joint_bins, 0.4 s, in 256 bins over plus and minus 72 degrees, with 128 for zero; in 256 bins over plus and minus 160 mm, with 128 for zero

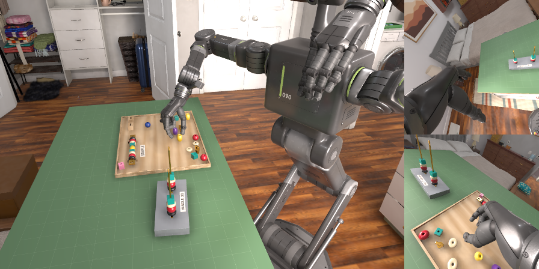R joints 81 96 -96 135 56 -42 65, 351 -313 87, 3 31 -95, 99 -11 0, 19, tips 16 23 124, 15 71 126, 6 43 74, -10 40 66, -21 39 60. L joints 132 54 -76 112 98 -105 60, 361 217 439, 0 0 -100, -100 0 0, 96, tips 15 12 123, 21 -106 124, 4 -106 125, -13 -107 122, -28 -104 102. Torso joints 313. Base. Camera 887 484 643, -55 -66 -51, -77 64 0

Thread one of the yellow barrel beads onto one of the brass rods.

125 145 119 121 157 146 78 50 128 128 128 128 128 128 128 128 128 128 128 128 128 128 128 128 128 128 128 128 128 128 255 128 128 128 128 128 128 128 128 128 128 128 128 128 128 128 129 128 128 128
